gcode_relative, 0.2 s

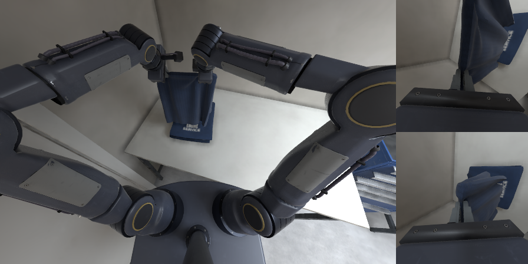R 540 -24 1255, 64 0 -77, -77 4 -64, 7. L 548 139 1254, 64 -7 -77, -77 5 -64, 6. Base. Head 0 57. Camera 43 3 1588, 54 0 -84, 0 -100 0

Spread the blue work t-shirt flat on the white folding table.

T1 G91 G1 X0.4 Y0.1 Z-0.2 A0.0 B0.0 C0.0 S4.2
T2 G91 G1 X0.4 Y0.1 Z-0.2 A0.0 B0.0 C0.0 S4.5
M100 (base) 2.7 10.2 0.5
